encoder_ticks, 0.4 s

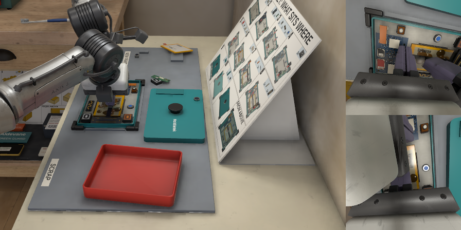R joints 75 7 -77 71 92 -70 -40, 573 113 40, -8 52 -85, 99 16 0, 0. L joints 85 39 -91 104 68 -82 75, 568 175 39, 30 5 -95, 15 -99 0, 1. Torso joints 280. Base. Camera 850 -690 518, -13 84 -53, 99 16 1
2902,2124,1169,2850,3096,1247,1591,0,3010,2494,1007,3226,2821,1119,2904,1,280,0,0,2048

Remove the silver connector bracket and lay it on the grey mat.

2893,2122,1164,2845,3089,1256,1586,0,3019,2496,1003,3230,2827,1119,2906,0,281,0,0,2048
